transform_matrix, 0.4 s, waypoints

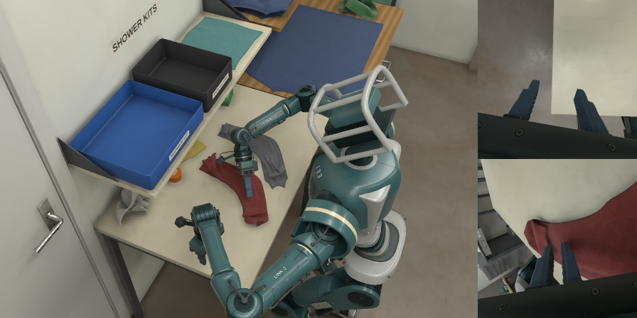R 372 -12 814, -42 58 -70, 41 -56 -72, 13. L 366 310 897, -1 0 -100, -18 -98 1, 52. Base. Camera -55 982 2255, 28 -59 -76, -91 -41 -1
right matrix: 0.809 0.412 -0.419 0.372 0.588 -0.563 0.581 -0.012 0.004 -0.716 -0.698 0.814; gripper: 0.013
left matrix: 0.983 -0.182 -0.011 0.366 -0.182 -0.983 -0.004 0.310 -0.010 0.006 -1.000 0.897; gripper: 0.052
base: 0.000 0.000 0.000

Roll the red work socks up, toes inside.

right matrix: 0.805 0.520 -0.287 0.379 0.594 -0.703 0.391 -0.021 0.001 -0.485 -0.874 0.824
